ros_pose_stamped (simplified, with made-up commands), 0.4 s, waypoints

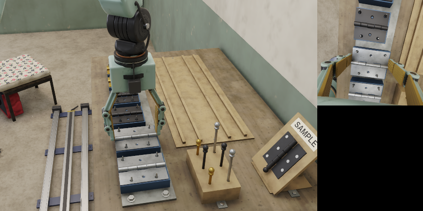R 465 -373 48, -2 -1 -100, 1 -100 1, 127. Base. Camera -305 -300 659, 82 -15 -56, -18 -98 1
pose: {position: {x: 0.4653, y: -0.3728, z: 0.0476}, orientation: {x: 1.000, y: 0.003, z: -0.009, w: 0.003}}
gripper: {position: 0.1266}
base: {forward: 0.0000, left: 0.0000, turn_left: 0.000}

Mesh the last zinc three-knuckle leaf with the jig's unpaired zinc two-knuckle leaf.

pose: {position: {x: 0.4651, y: -0.3726, z: 0.0474}, orientation: {x: 1.000, y: 0.003, z: -0.009, w: 0.005}}
gripper: {position: 0.1418}
base: {forward: -0.0002, left: 0.0000, turn_left: 0.000}
